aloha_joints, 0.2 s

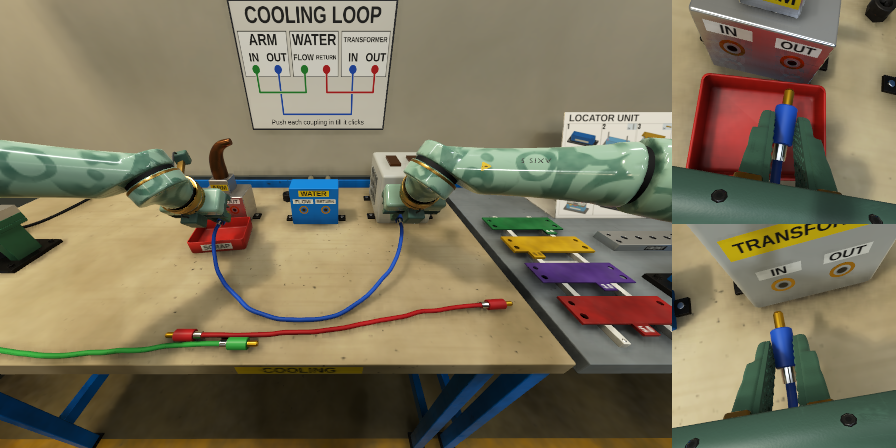R joints 125 33 -108 97 -133 77 51, 674 -152 81, 61 -1 -79, -2 -100 0, 17. L joints -36 137 42 101 -117 49 53, 675 277 75, 64 -1 -77, 0 -100 1, 17. Torso joints 188. Base. Head 0 35. Camera 225 0 376, 81 0 -58, 0 -100 0
[-0.629, 2.399, 0.726, 1.768, -2.046, 0.847, 0.932, 0.16, 2.175, 0.569, -1.887, 1.699, -2.327, 1.351, 0.892, 0.16, 0.188, 0.000, 0.000, 0.000, -0.001, 0.618]

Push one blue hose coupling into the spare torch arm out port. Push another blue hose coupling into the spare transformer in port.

[-0.663, 2.422, 0.736, 1.718, -2.030, 0.824, 0.924, 0.00, 2.152, 0.564, -1.878, 1.656, -2.314, 1.313, 0.856, 0.00, 0.188, 0.000, 0.000, 0.000, 0.000, 0.617]
